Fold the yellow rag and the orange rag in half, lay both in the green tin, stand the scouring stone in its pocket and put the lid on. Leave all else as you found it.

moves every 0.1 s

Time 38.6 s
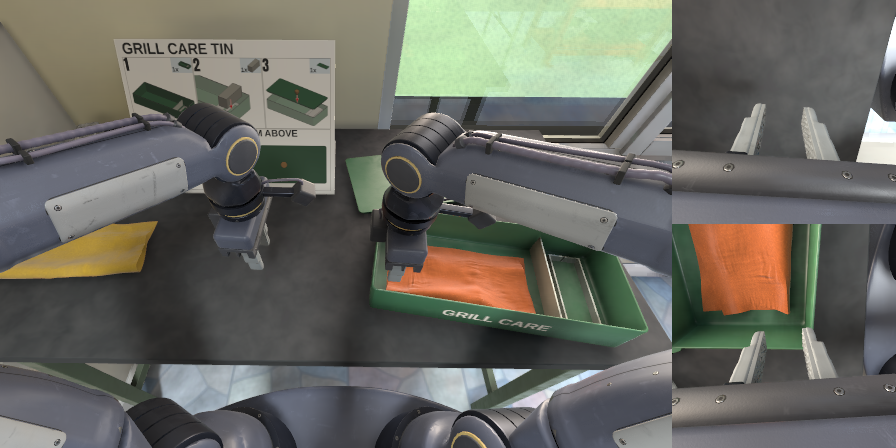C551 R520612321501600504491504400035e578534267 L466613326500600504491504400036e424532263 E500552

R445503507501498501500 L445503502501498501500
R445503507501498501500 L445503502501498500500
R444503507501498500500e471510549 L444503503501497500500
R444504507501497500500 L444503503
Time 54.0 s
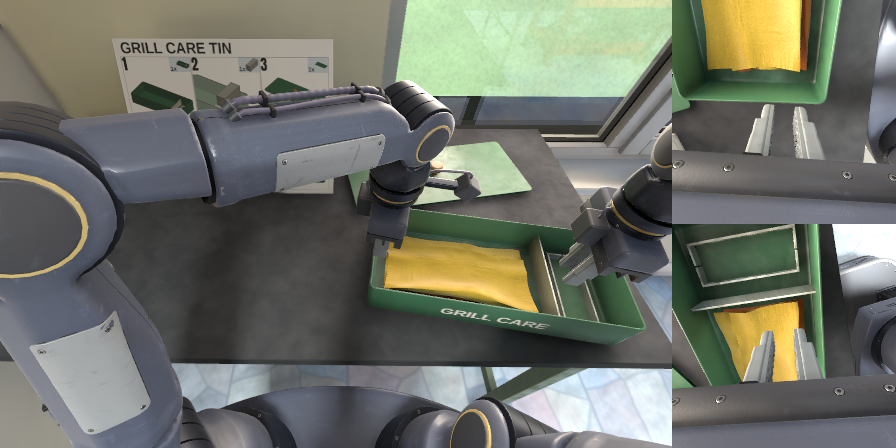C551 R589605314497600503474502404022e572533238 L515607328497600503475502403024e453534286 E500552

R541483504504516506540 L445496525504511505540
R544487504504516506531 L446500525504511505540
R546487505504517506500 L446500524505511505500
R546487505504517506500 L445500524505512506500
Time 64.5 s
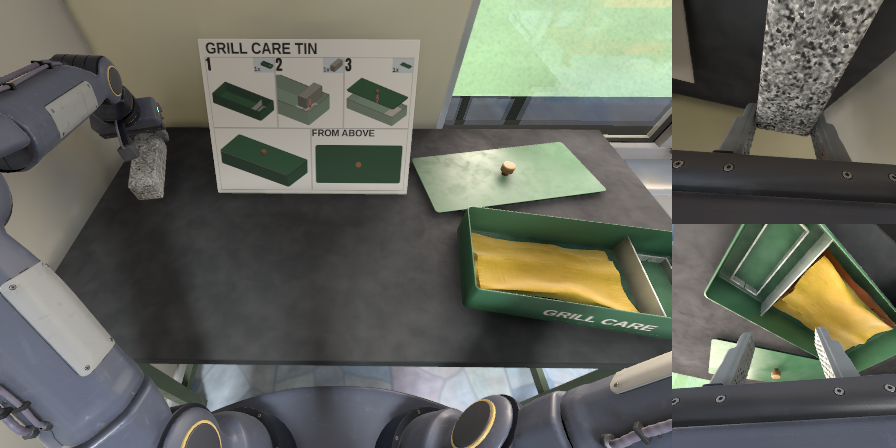C551 R644590321480594527418500442060e587538267 L401609396485584552404500472050e419543292 E500552

L542498461499504500500
L541498462499503500500
L543497462500503500500
L544497463500503499500
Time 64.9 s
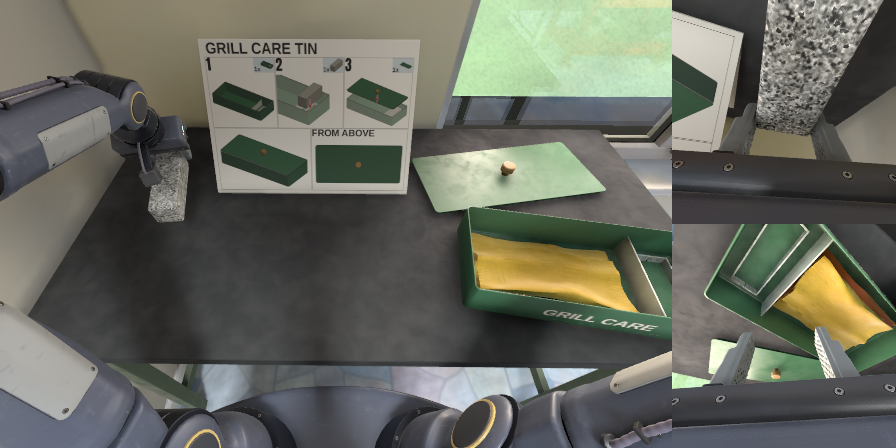C551 R644590321480594527418500442060e587538267 L418608381487584552403500477050e422536278 E500552

L546497464500504499500
L545497467499504500500
L546497468499504500500
L547497469499505500500
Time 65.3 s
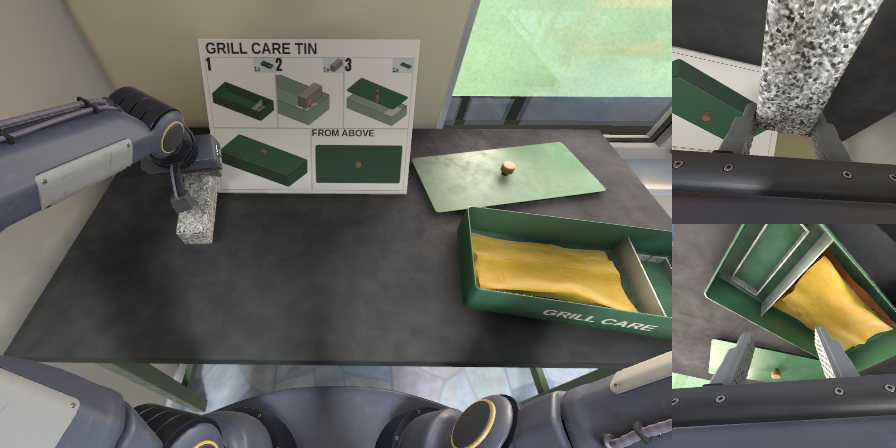C551 R644590321480594527418499442060e587538267 L437607368490584553402500482050e423533266 E500552

L548498470499506500500
L550497471500506500500
L548497472500505499500
L549497472500504499500
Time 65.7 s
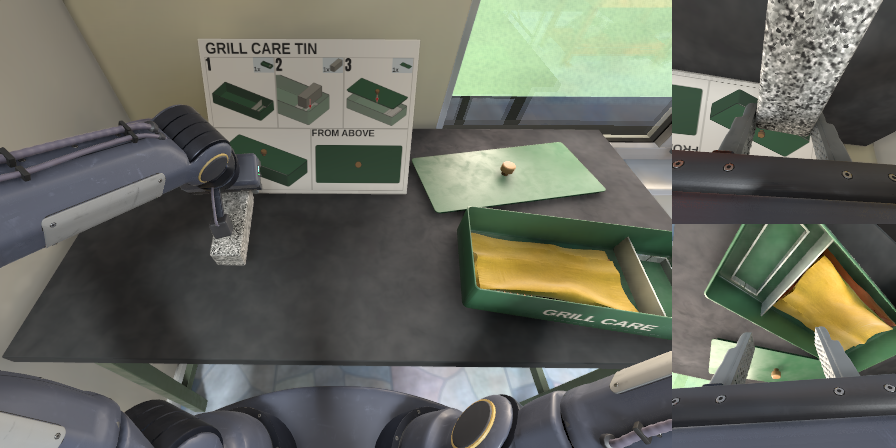C551 R644590321480594527418499442060e587538267 L457606357494584553401500489050e423533261 E500552

L550497473499504500500
L550497473499505500500
L549497473499505500500
L549497473500505500500
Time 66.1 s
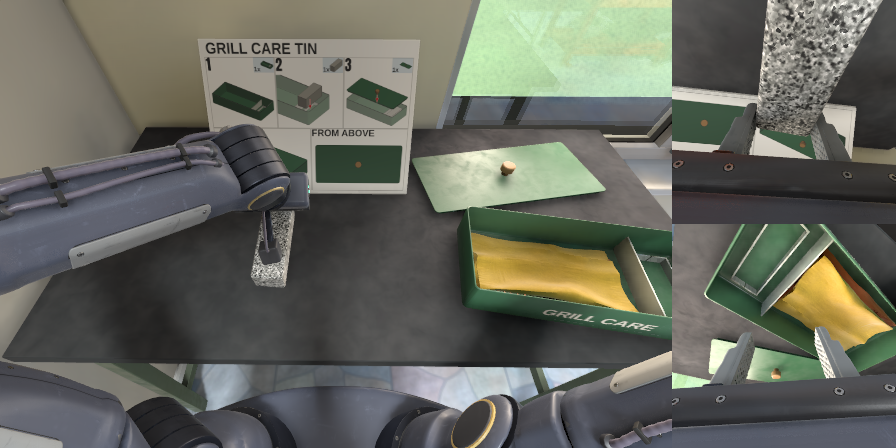C551 R644590321480594528418500442060e587538267 L478605346497585553400500496050e424532263 E500552

L551497473500505500500
L551497473500505499500
L550497473500505499500
L549497472500505500500
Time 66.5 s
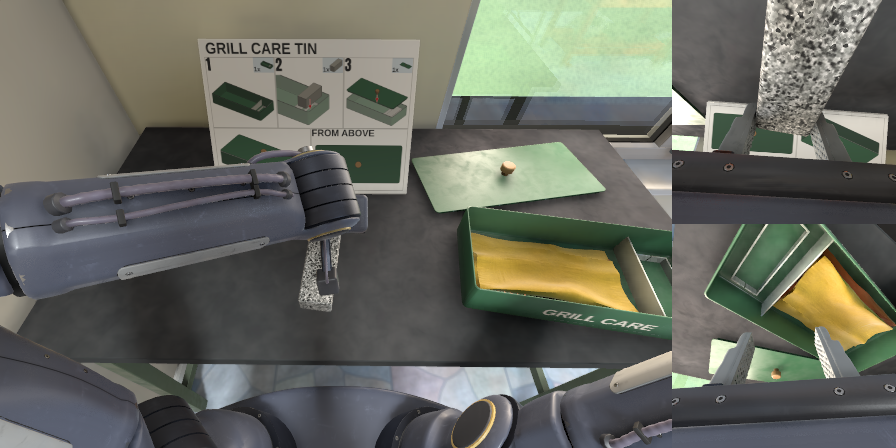C551 R644590321480594528418500442060e587538267 L499604335501584554400500502050e431531268 E500552

L549497472499505500500
L549496473499504499500
L550497473500504499500
L550497472500505500500
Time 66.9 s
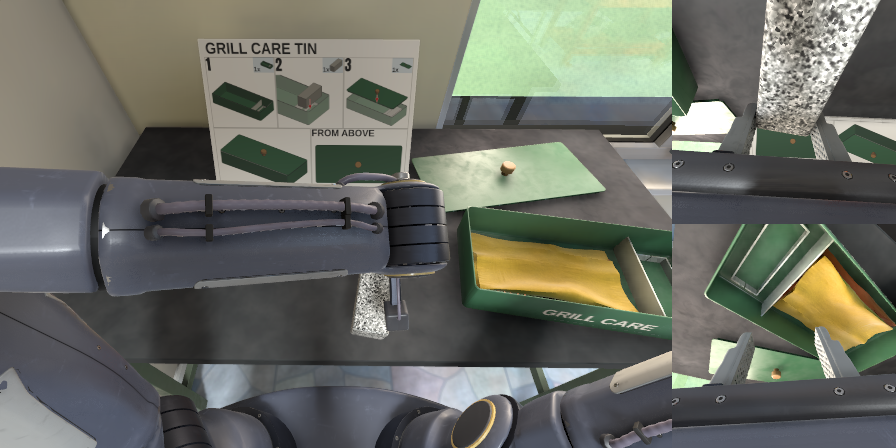C551 R644590321480594528418500442060e587538267 L519603324504585553400500508050e442531274 E500552

L548497473500505500500
L549497473500505500500e537504512
L550497473500505500500
L544497476500504499500
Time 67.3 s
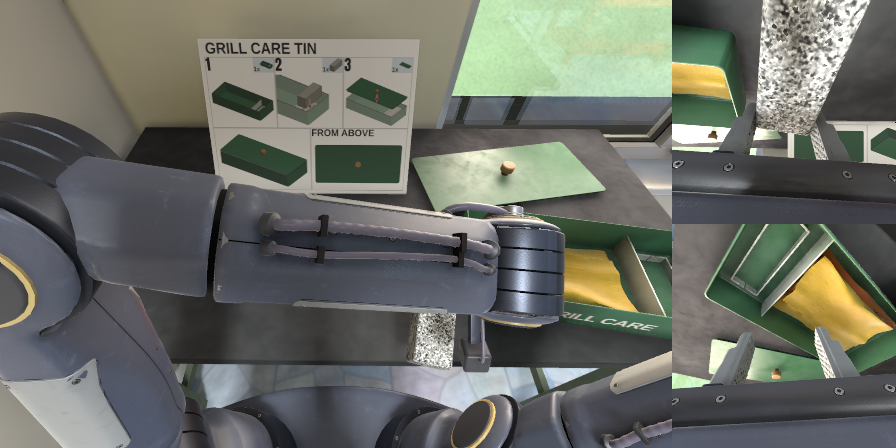C551 R644590321480594528418500442060e587538267 L540602314507585552401499515050e458532279 E500552

L537497479500504499500
L521498487
hold
R498499499
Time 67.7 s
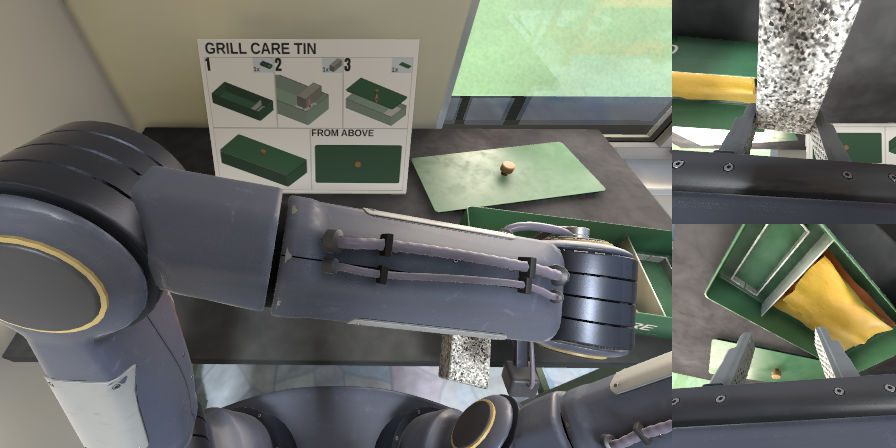C551 R644590321480594528418500442060e587538267 L548602310509585552402500518049e466533279 E500552

hold
L499499499
hold
B500497500
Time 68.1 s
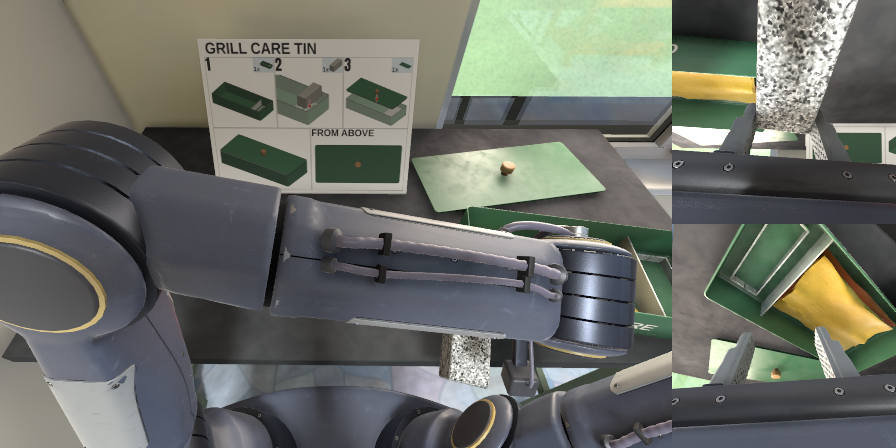C551 R644590321480594528418499442060e587538267 L548602310509585552402500518049e466533279 E500552

B500489500
L500500499500500500490 B500477500
B500464500
B500453501
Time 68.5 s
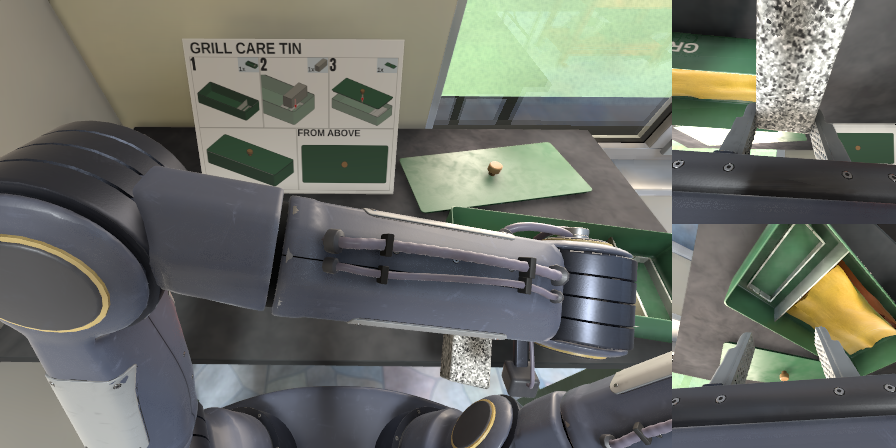C551 R644590321480594528418500442060e585538267 L548602310510585552402500518049e464533279 E500552

B500444501
L500499499 B501437501
B501433500
B500430500
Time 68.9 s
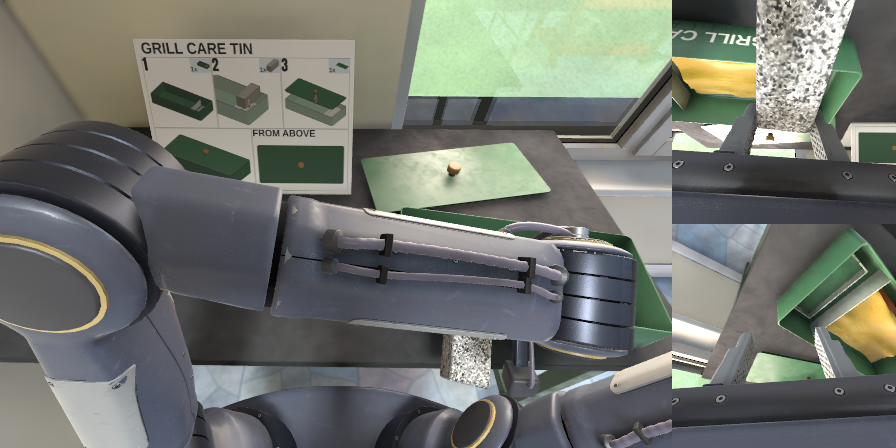C551 R644590321480594528418499442060e583538267 L548602310510585552402500518049e462533279 E500552

B500432500
B500435501
B500439501
B500447501
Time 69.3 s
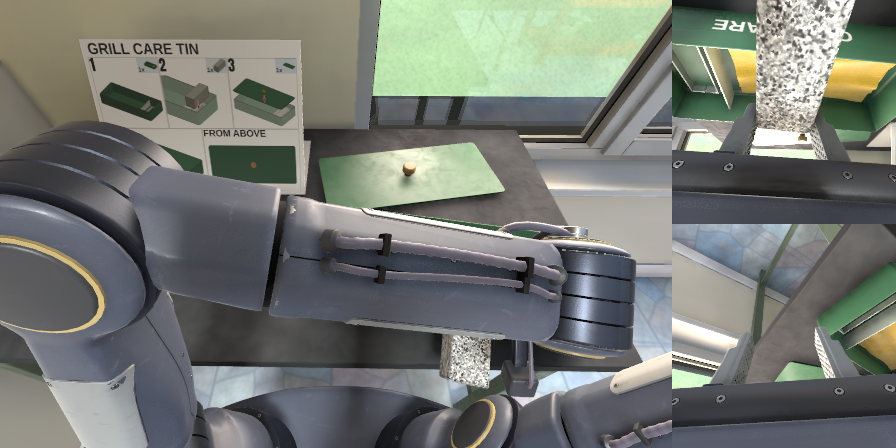C551 R643590321480594527418499442060e583537267 L547602310509585552402500518049e462533279 E500552

B500457500
B500469500
B500481500
hold
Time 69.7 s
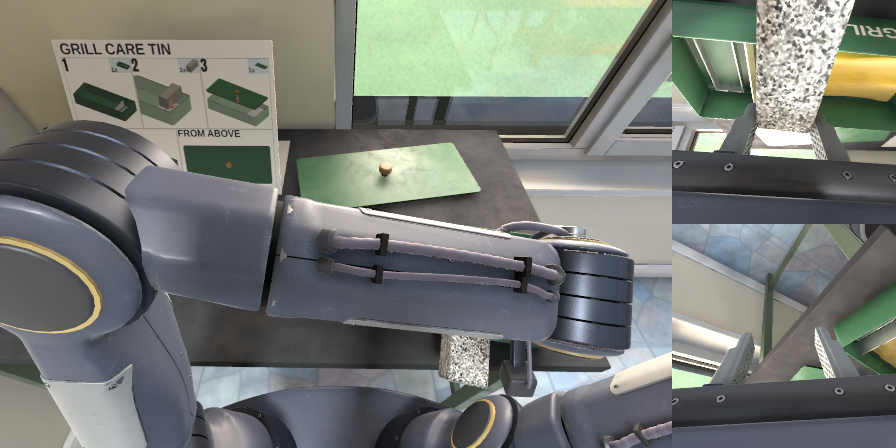C551 R643590321480594528419499442060e585537267 L547602310509585552402500518049e464533279 E500552

hold
hold
hold
hold
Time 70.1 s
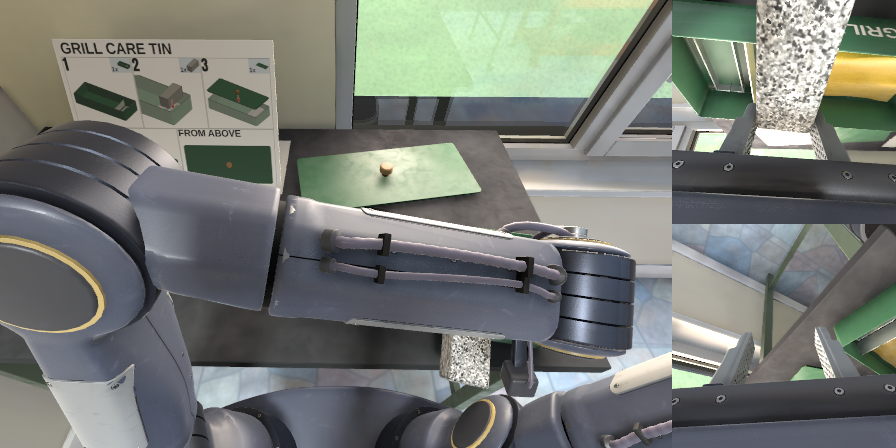C551 R644590321480594528418500442060e587537267 L548602310510585552402500518049e466533279 E500552

hold
R499499499
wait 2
L506494508498500500500
L514489516497499499500
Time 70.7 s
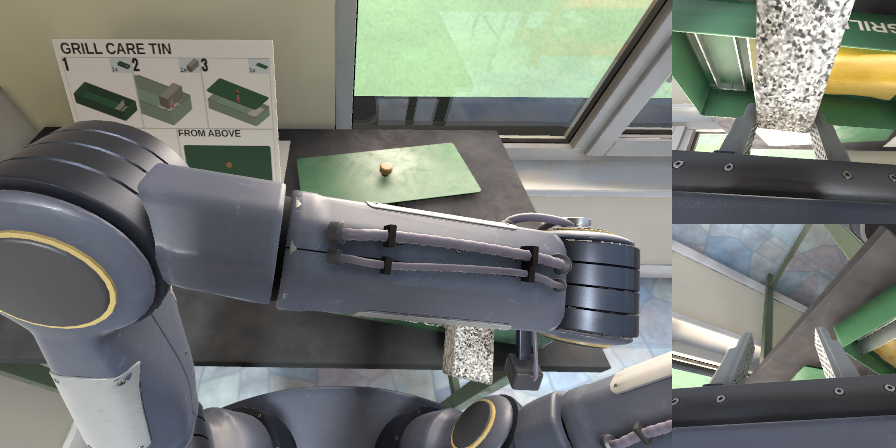C551 R644590321480594528418500442060e587538267 L549601312509586551402500518049e467534280 E500552

L519488522496499499500
L521490521497500499500
L523494522497500499500
L525497522496500498500
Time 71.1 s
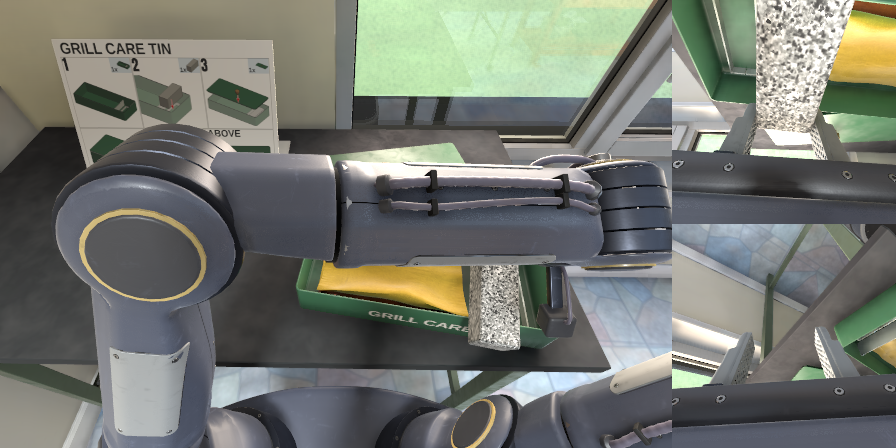C551 R644590321480594528418500442060e587538267 L559598321510588547401502517049e474537285 E500552

L528500522496500498500
L529502522497501498500
L528503521497501498500
L528503522497501498500
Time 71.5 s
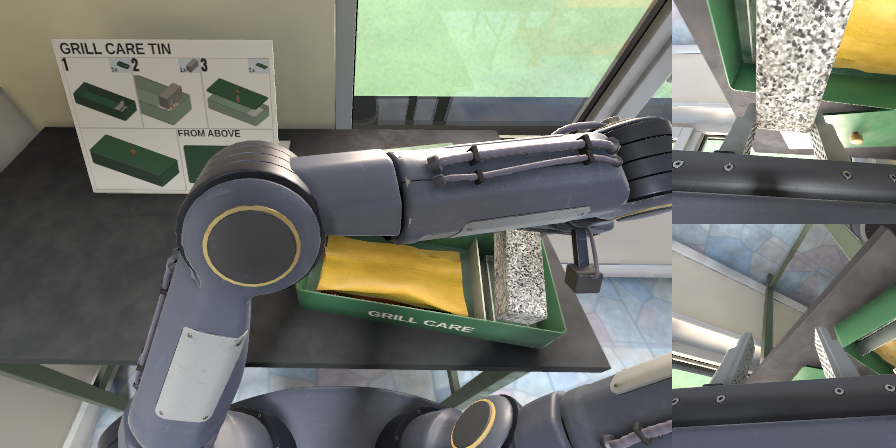C551 R644590321480594528418500442060e586538267 L570599330513590542402506517049e484545291 E500552

L527505520497501497500
L524509518497500498500
L516515512498500498500
L508521506
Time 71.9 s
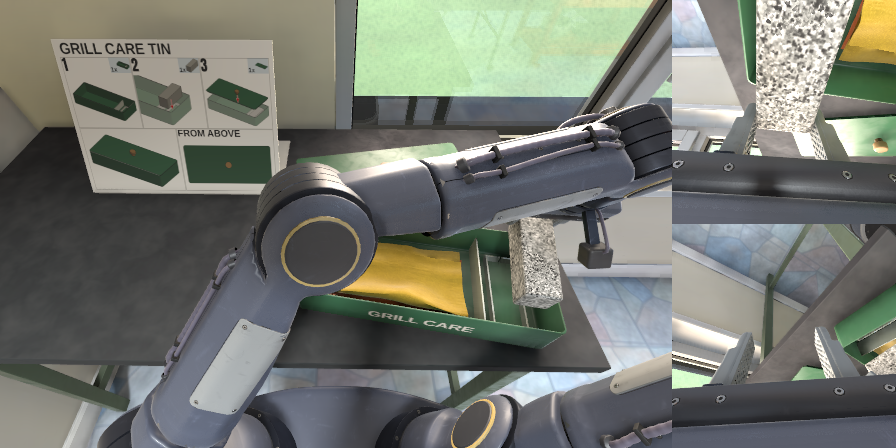C551 R644590321480594528418499442060e586537267 L579604337515591538402509518049e494553295 E500552

L501524501
L499524499499500499500
L499525499
L499523499499500499500e499505509
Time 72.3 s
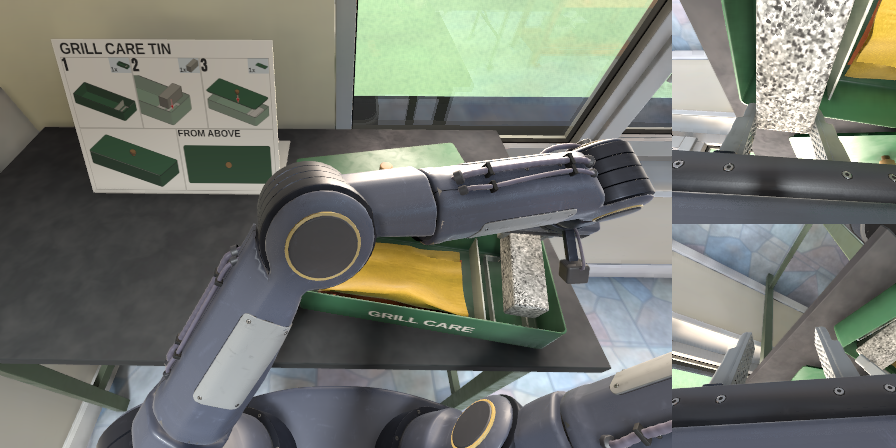C551 R644590321480594528418499442060e586537267 L580614337516591538402510517049e494554297 E500552

L499514499e499504507
L498505498e499502504
L499499498e501501500
Le501501500
hold
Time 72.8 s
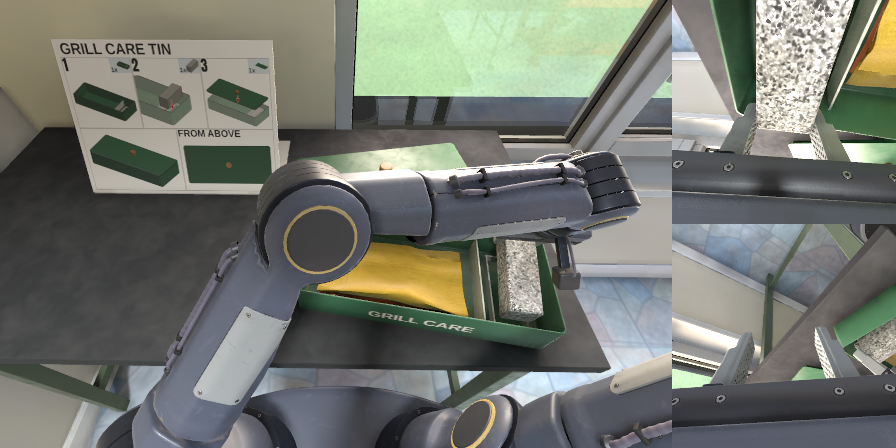C551 R644590321480594528418499442060e586537267 L580617337516591537402510517049e494555298 E500552

hold
L499503498
L499507498
L498510498499499500500
L498509497
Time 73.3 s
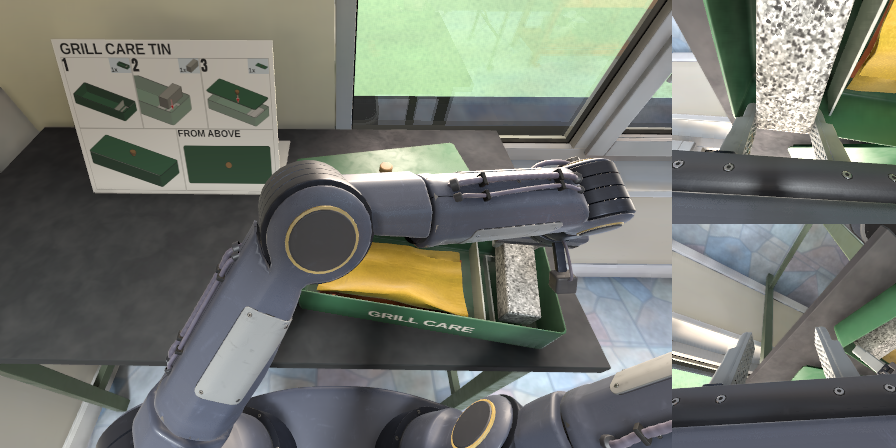C551 R644590321480594528418499442060e586537267 L579620337516591537402510517049e494556299 E500552

L497507496500499501500
L497504495501499502500
L498505497500499505500
L500508498499499507500
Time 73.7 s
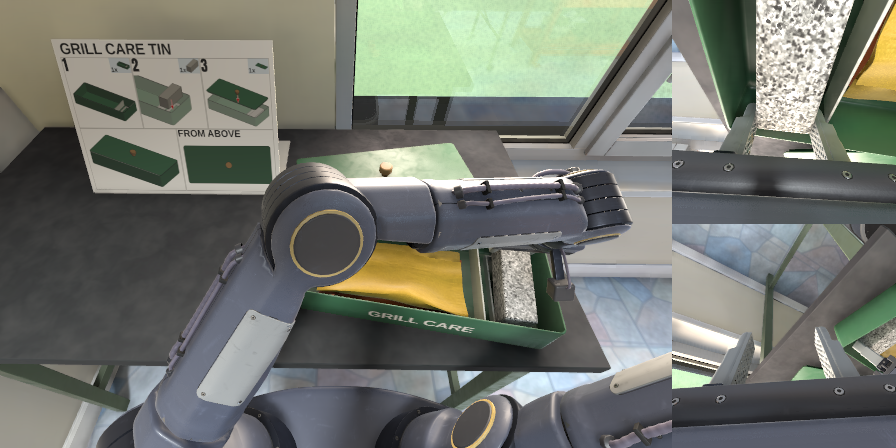C551 R644590321480594528418500442060e586537267 L579622336513592538401507516049e495557298 E500552

L500512499495499506500
L500513500493500503500
L500515501490500502500
L500514501489500502500
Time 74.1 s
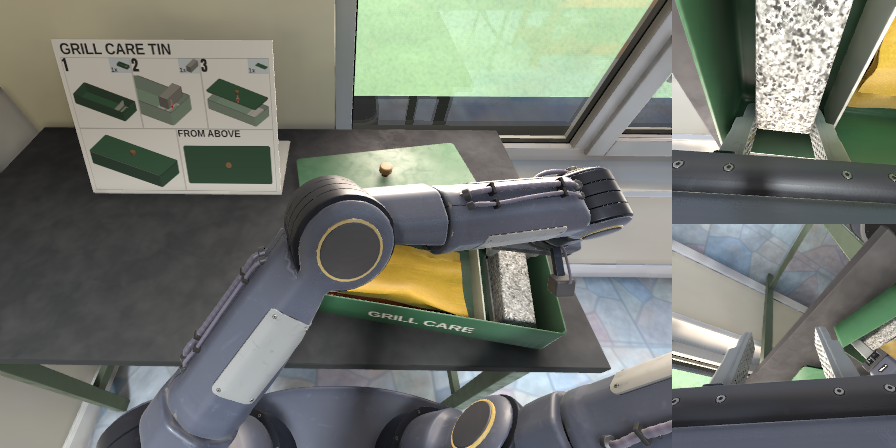C551 R644590321480594528418500442060e586537267 L579628337507595530401502515049e500562300 E500552

L500509500492500501500
hold
hold
hold
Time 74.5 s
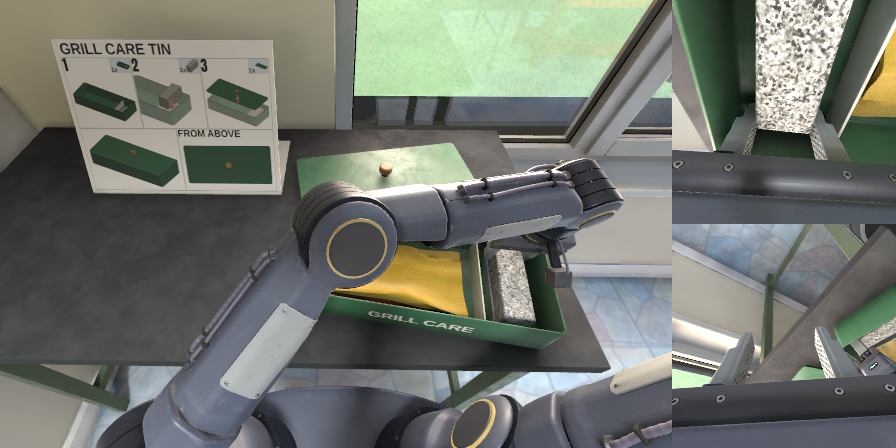C551 R644590321480594528418499442060e586537267 L579630337506597523401502515049e501566303 E500552

L499499499500499500510
hold
L499499499
hold
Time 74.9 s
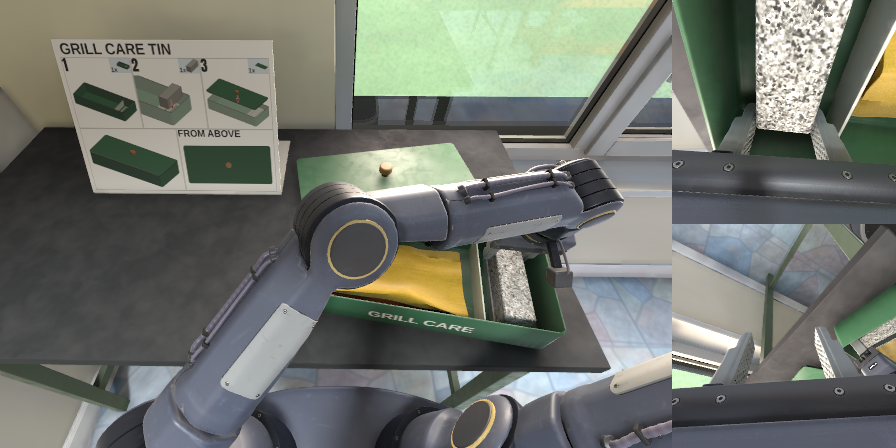C551 R644590321480594528418499442060e586537267 L579630337505597523401502514058e501566302 E500552

hold
hold
R490501505500501500500 L499490500
R475503515500503500500 L499473499
R461505524499504499500 L498456499
